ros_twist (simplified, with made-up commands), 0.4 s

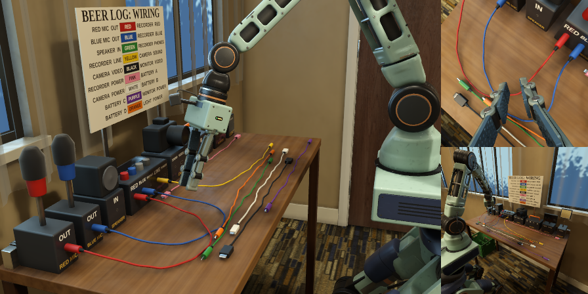R 491 240 112, 21 28 -94, 79 -61 0, 22. Base. Camera 87 1077 480, 35 -89 -30, -93 -35 -3

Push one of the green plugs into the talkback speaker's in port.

twist: {linear: {x: -0.159, y: 0.179, z: -0.044}, angular: {x: 0.00, y: -0.01, z: 1.15}}
gripper: {position: 0.022}
cmd_vel: {linear: {x: 0.000, y: 0.000}, angular: {z: 0.000}}
